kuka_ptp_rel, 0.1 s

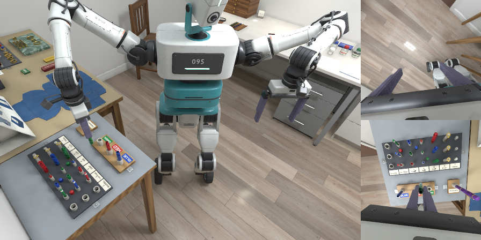R joints 4 128 -19 120 -60 61 -106, 325 -440 161, 2 0 -100, -86 -50 -2, 14. L joints -17 120 35 126 121 -85 48, 327 295 242, 0 0 -100, 0 -100 0, 128. Torso joints 341. Base. Camera 919 -120 831, -70 6 -71, 4 100 4

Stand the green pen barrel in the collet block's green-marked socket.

R: PTP_REL {A1 2.82, A2 1.21, A3 -4.20, A4 3.22, A5 -1.07, A6 -2.07, A7 0.13}
R: GRIP(0.1)
L: PTP_REL {A1 0.03, A2 0.04, A3 0.05, A4 -0.06, A5 0.08, A6 -0.07, A7 -0.03}
